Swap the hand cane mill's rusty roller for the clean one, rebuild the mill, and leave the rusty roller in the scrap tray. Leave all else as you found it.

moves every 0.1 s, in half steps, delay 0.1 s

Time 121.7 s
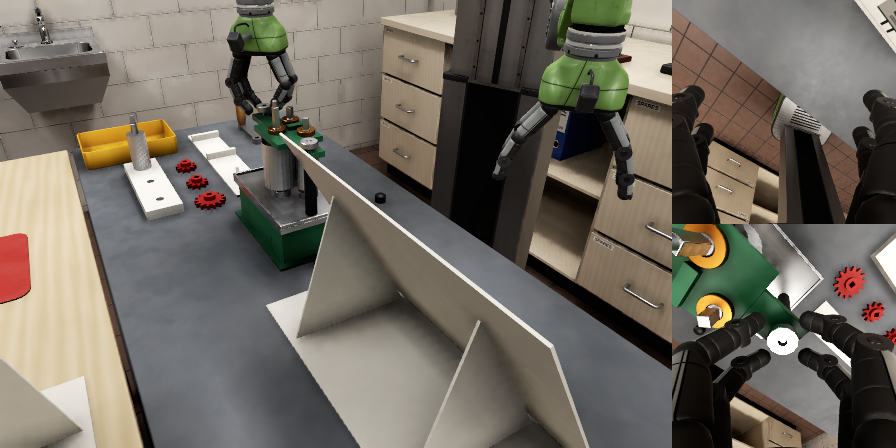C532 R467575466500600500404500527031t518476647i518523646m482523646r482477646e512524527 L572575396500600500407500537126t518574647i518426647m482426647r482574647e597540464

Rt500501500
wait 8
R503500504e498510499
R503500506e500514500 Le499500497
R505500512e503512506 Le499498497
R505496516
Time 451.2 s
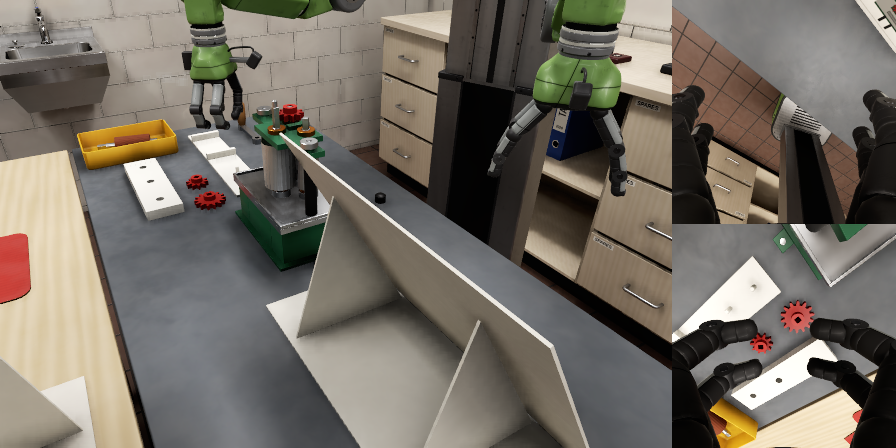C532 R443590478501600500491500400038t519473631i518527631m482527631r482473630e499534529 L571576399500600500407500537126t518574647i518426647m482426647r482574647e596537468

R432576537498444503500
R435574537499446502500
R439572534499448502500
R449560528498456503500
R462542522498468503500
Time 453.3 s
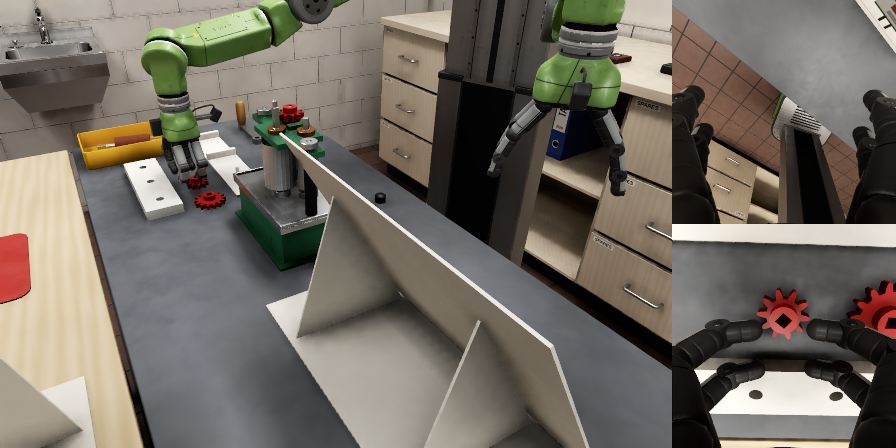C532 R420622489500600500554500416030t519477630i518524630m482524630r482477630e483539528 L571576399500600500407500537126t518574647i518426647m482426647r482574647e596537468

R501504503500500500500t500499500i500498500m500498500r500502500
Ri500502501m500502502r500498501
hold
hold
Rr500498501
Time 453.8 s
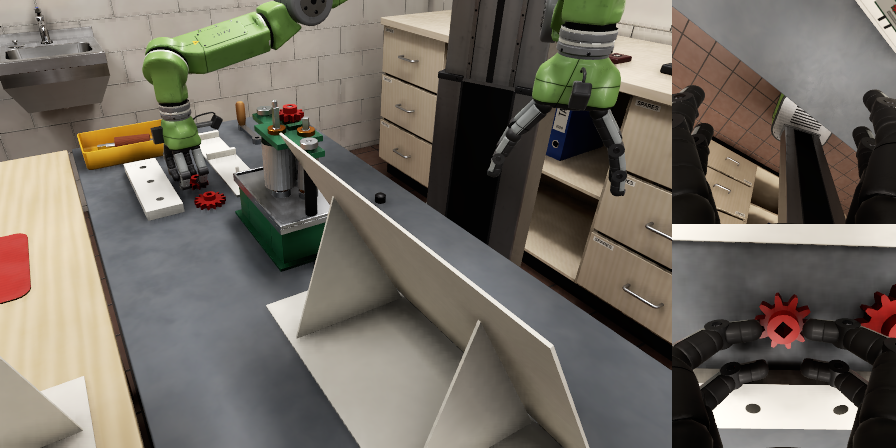C532 R420625489501600500554500416030t519476630i518523630m482522630r482478630e483539528 L571576399500600500407500537126t518574647i518426647m482426647r482574647e596537468

Rt500506501i500496501m500495500r500504501
hold
Ri500495500m500495500r500505500
Rt500503500i500495500m500495500r500505500
Rt500497500i500495500m500495500r500505500
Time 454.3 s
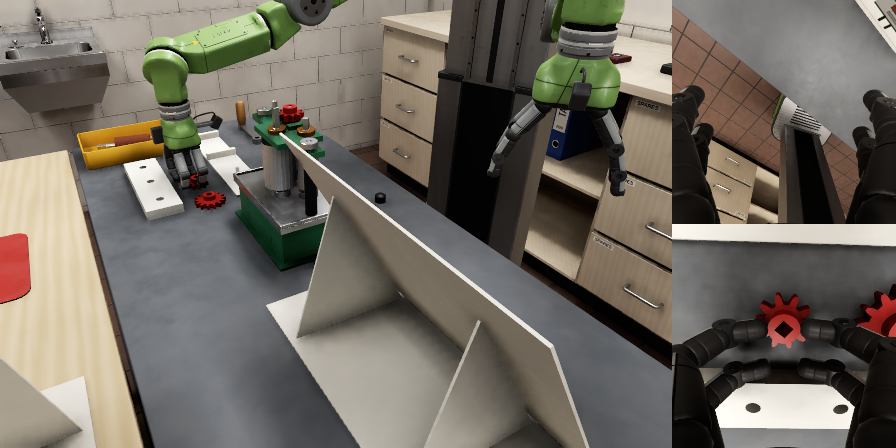C532 R420625489501600500554500416022t519481631i518520631m482518631r482481631e483539528 L571576399500600500407500537126t518574647i518426647m482426647r482574647e596537468

Ri500500499m500495500r500505500
Ri500501499m500495500r500505500
Rm500495500r500505500
Rm500495500r500505500
Rm500495500r500505500
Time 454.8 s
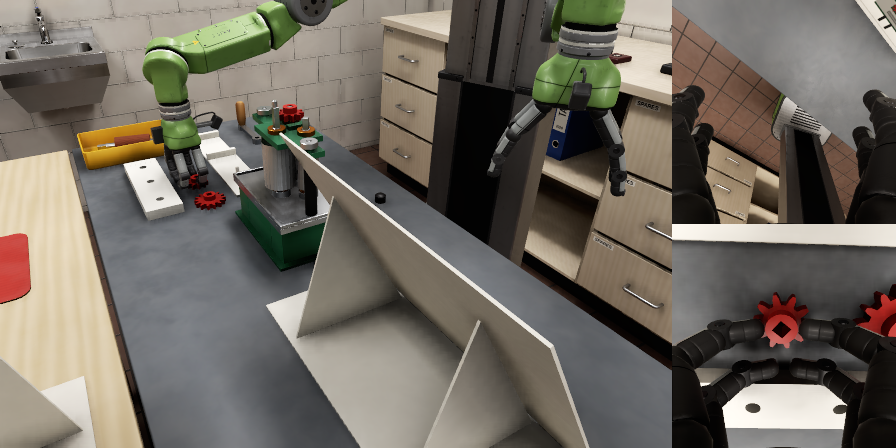C532 R420625489501600500554500416025t519478631i518519630m482511631r482488631e483539528 L571576399500600500407500537126t518574647i518426647m482426647r482574647e596537468

Rm500495500r500505500
Rm500495500r500505500
Rt500506498i500496499m500497498r500504498
Rt500511495i500489495m500491493r500510493
Rt500508499i500496500m500498499r500503499
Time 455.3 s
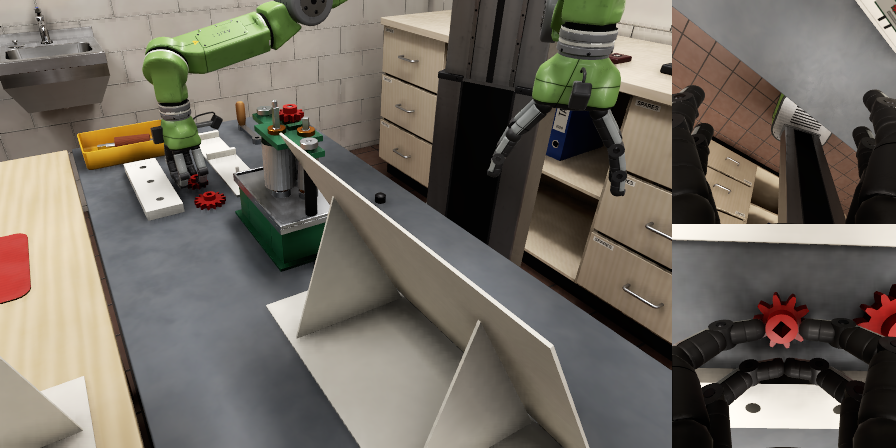C532 R420625489501600500554500416022t519481630i518518630m482506631r482493631e483539528 L571576399500600500407500537126t518574647i518426647m482426647r482574647e596537468

Rt500504499i500496499m500495498r500505498
Rt499507497i500489495m500489494r500511494
Rt499511493i500482489m500483488r500517488
hold
R502496501t500512493i500482490m500482488r500518488
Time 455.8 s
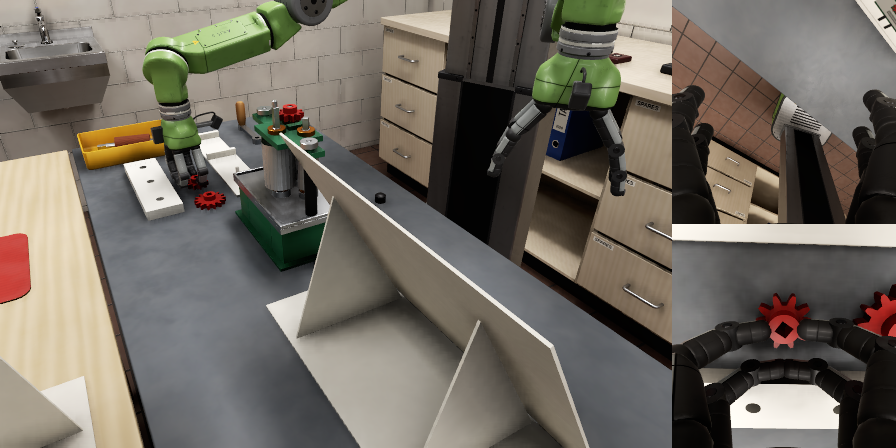C532 R420625489501600500554500416018t518483630i518518630m482505630r482495630e483539528 L571576399500600500407500537126t518574647i518426647m482426647r482574647e596537468

R502488501t501512494
R509466496500492500500m500483489
R521438487499478502500
R537416475499466502500
R550408464500462500500
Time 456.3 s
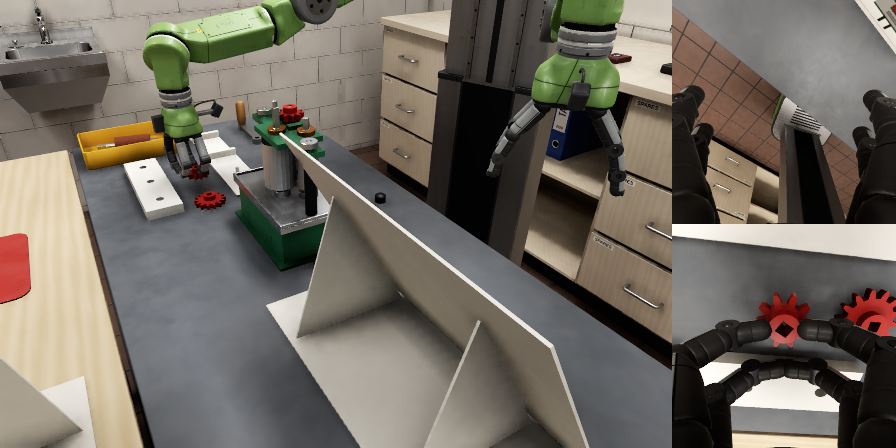C532 R422617487500600499562500422018t519484631i518518630m482505630r482495630e486539529 L571576399500600500407500537126t518574647i518426647m482426647r482574647e596537468

R556408458501460498500
R560408456501458498500
R560410456501458498500
R557410457501458498500
R559408458501458498500
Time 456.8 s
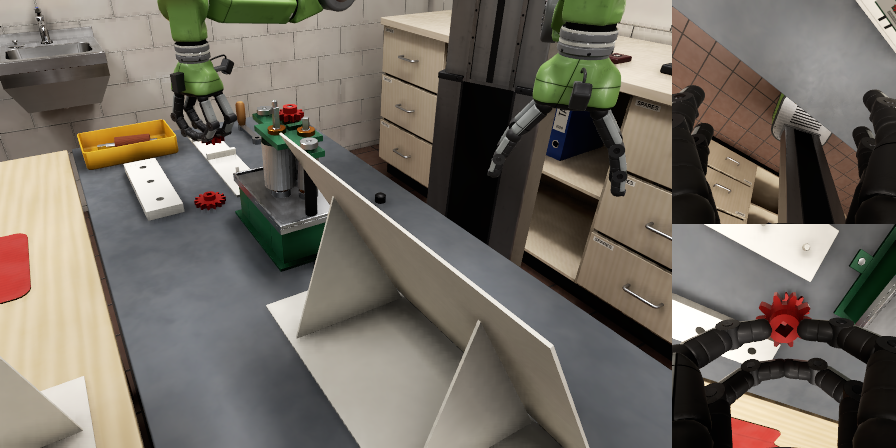C532 R437593476499600499586500450018t519484631i518518630m482505630r482495630e495533528 L571576399500600500407500537126t518574647i518426647m482426647r482574647e596537467

R559408458501458498500
R559408458501458498500
R560408456501458498500
R566416453501458498500
R571428449501456498500e516464468
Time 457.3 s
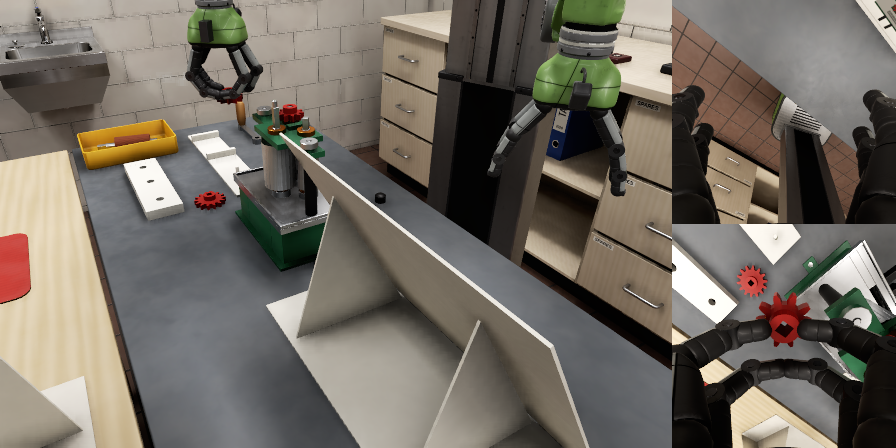C532 R452569464499600499599500485018t519484631i518518630m482505630r482495630e501522524 L571576399500600500407500537126t518574647i518426647m482426647r482574647e596537468

R579446442501456498500e518480464
R587470437501458498500
R592486433501458498500
R592494433500458500500
R591504434498458499500
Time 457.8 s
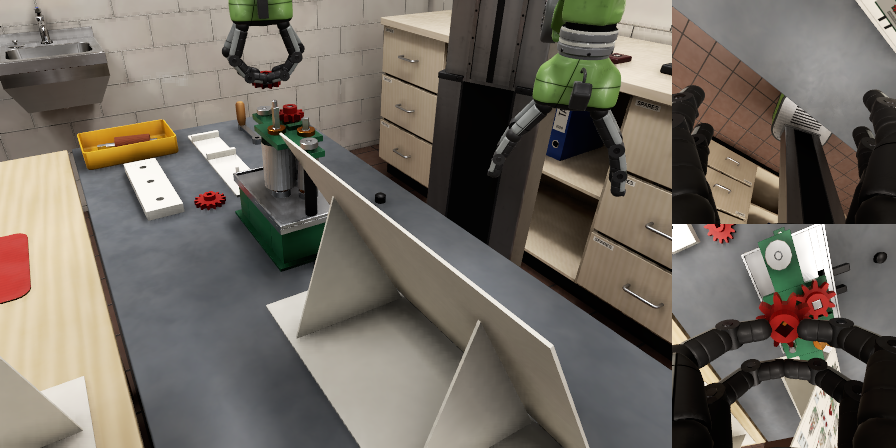C532 R474560448500600501597500525018t519484631i518518630m482505630r482495630e507516516 L571576399500600500407500537126t518574647i518426647m482426647r482574647e596538468

R589518438498458499500
R574530448498462499500
R554536462498468499500
R533530479498480499500
R513514494
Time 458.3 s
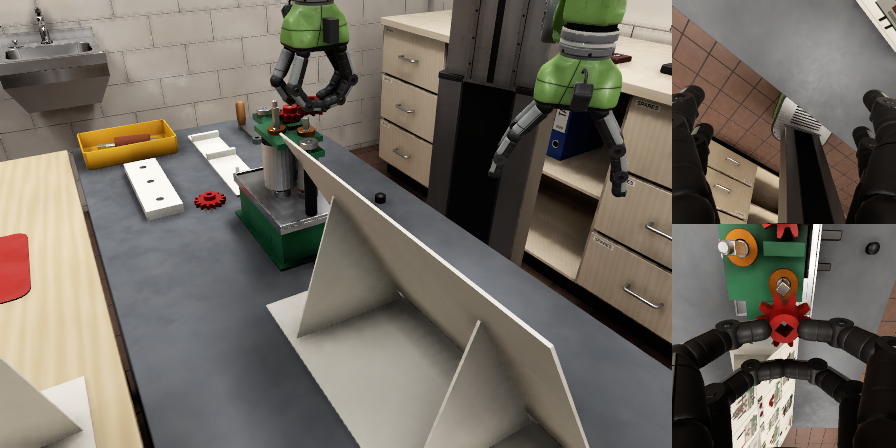C532 R493567433500600501583499555018t519484631i518518630m482505630r482495630e514517506 L572576398500600500407500537126t518574647i518426647m482426647r482574647e596538468

hold
hold
hold
hold
hold
R498498503
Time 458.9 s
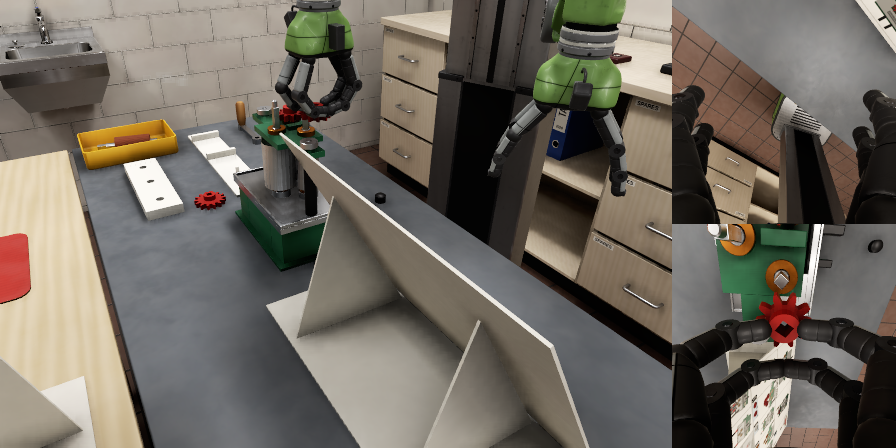C532 R494568433500600500583500556018t519484631i518518630m482505630r482495630e515518506 L571576399500600500407500537126t518574647i518426647m482426647r482574647e596538468

R497498505
hold
hold
hold
R491498516500504500500
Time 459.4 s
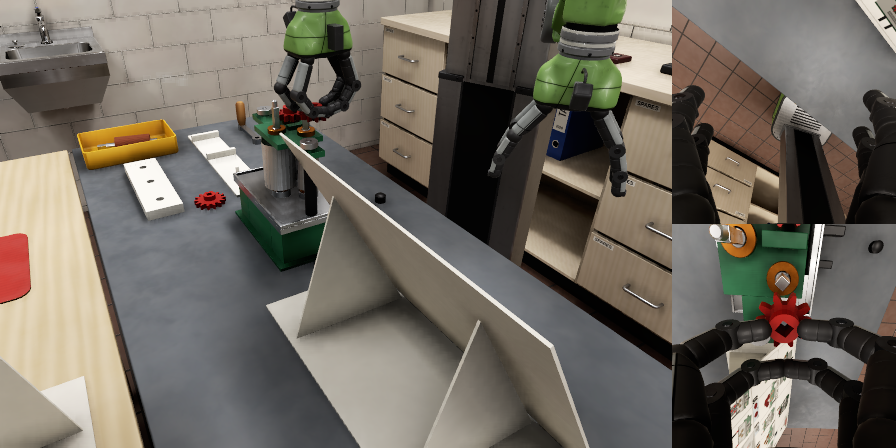C532 R494568433500600500583500556018t519484631i518518630m482505630r482495630e515518506 L571576398500600500407500537126t518574647i518426647m482426647r482574647e596538468

R482500527500508500500
R480504530500510500500
R482504527499508502500
R490502517
R496500507500502500500
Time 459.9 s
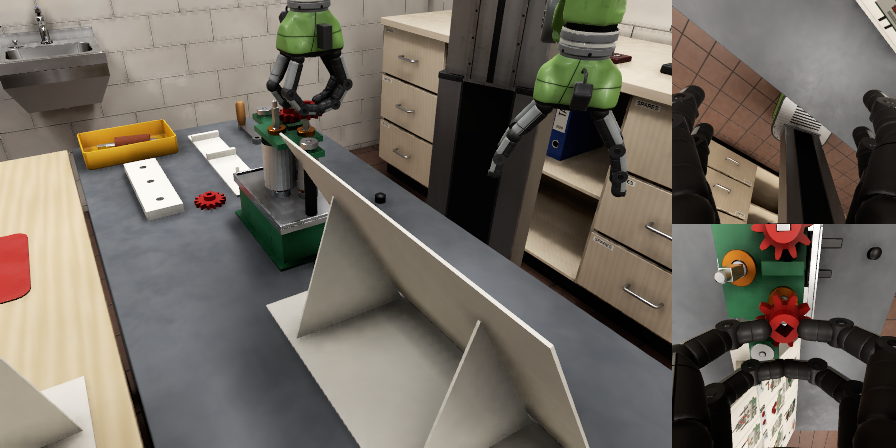C532 R490569438500600500586500551018t519484631i518518630m482505630r482495630e514520510 L571576399500600500407500537126t518574647i518426647m482426647r482574647e596538467

hold
hold
hold
hold
R501500505
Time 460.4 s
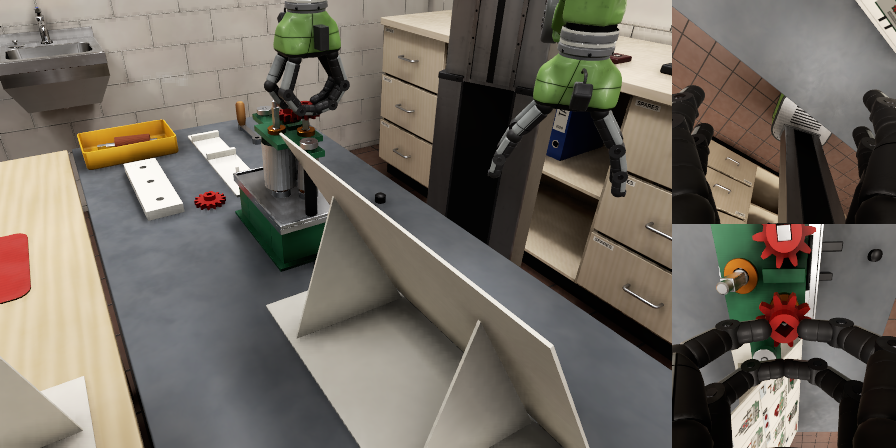C532 R489569438500600500586500550018t519484631i518518630m482505630r482495630e514521511 L571576398500600500407500537126t518574647i518426647m482426647r482574647e596538467

R501504505
R501508503
R501510503
R501510503
R500510504
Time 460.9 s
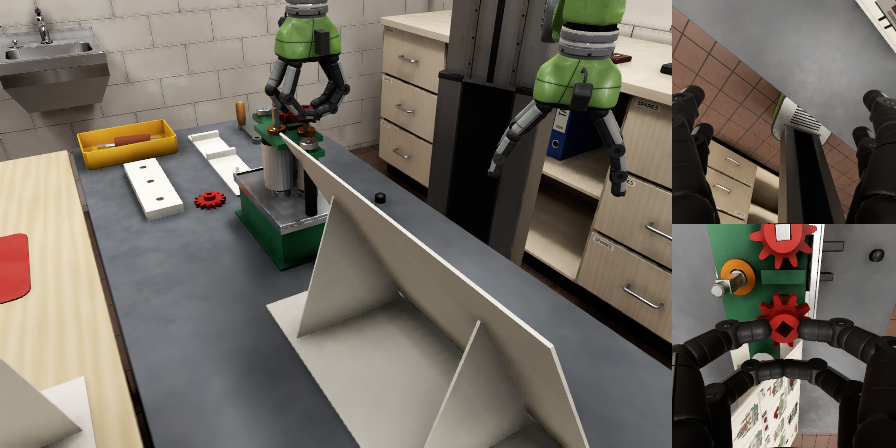C532 R489571438500600500586500550018t519484631i518518630m482505630r482495630e514522511 L571576399500600500407500537126t518574647i518426647m482426647r482574647e596538468

R500510504
R501510503
R501508503
R501508503
R500508504
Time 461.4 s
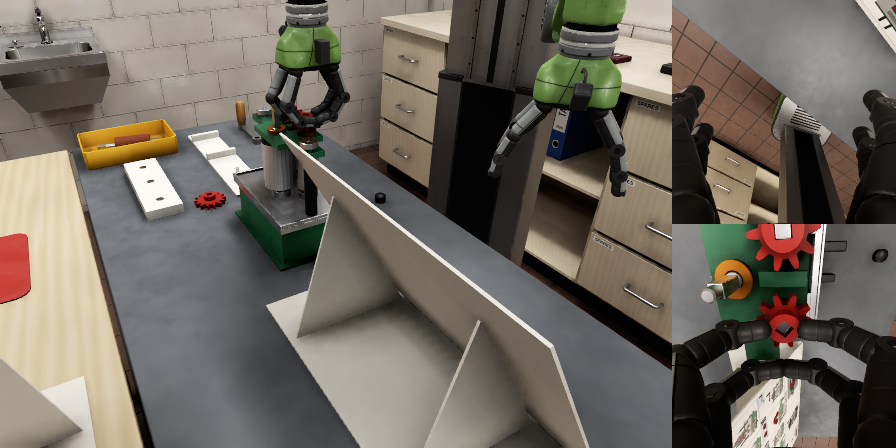C532 R489574438500600500586500550018t519484631i518518630m482505630r482495630e514523511 L571576399500600500407500537126t518574647i518426647m482426647r482574647e596538468

hold
hold
hold
Rt500506497i500490496m500491495r500510495
Rt500500501i500499500m500499500r500501500
Rt500499500i500501500m500501500r500499500
